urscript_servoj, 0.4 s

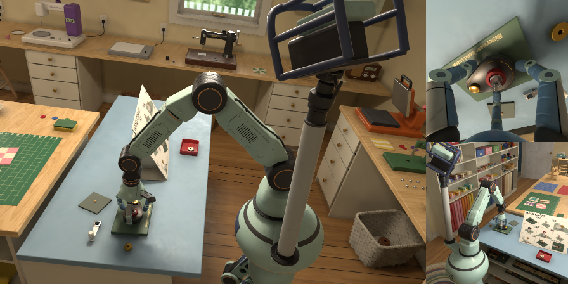R joints -16 37 102 -3 36 -27, 476 143 46, -1 0 -100, 70 71 -1, 77, tips 0 -48 147, 39 22 147, -41 23 147. Torso joints 309. Base. Camera 75 924 958, 15 -82 -55, -96 -25 12
servoj([-0.2853, 0.6516, 1.7864, -0.0442, 0.6245, -0.4705])
rq_move(117)
set_thumb([0.000, -0.048, 0.147])
set_index([0.039, 0.022, 0.147])
set_middle([-0.041, 0.023, 0.147])
set_torso([0.309])
set_base([0.000, 0.000, 0.0000])

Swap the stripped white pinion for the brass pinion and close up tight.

servoj([-0.3104, 0.6102, 1.6833, -0.0611, 0.7734, -0.6331])
rq_move(108)
set_thumb([0.000, -0.049, 0.147])
set_index([0.042, 0.024, 0.147])
set_middle([-0.042, 0.024, 0.147])
